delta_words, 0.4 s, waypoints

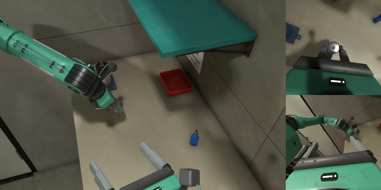R -49 442 254, -58 7 81, 78 33 54, 110. L -104 667 599, 43 87 26, 50 1 -87, 39. Base. Camera 773, -1 72 70, 100 1 0

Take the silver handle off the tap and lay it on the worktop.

R right 0 tipaway 0 L right 25 down 47 near 69 cw 2 close 10
